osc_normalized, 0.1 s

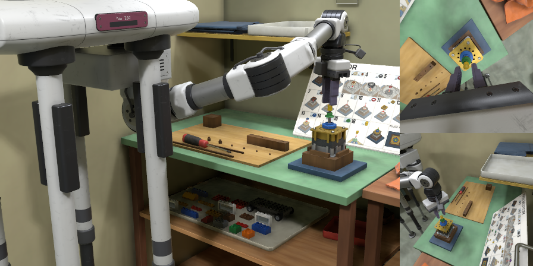R 662 -326 993, -1 1 -100, -48 -88 0, 25. Base. Camera -696 -983 1309, 73 62 -27, 64 -77 -2

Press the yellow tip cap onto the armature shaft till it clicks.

[-0.048, 0.035, 0.083, 0.000, 0.000, 0.000, -0.18, 0.000, 0.000, 0.000]
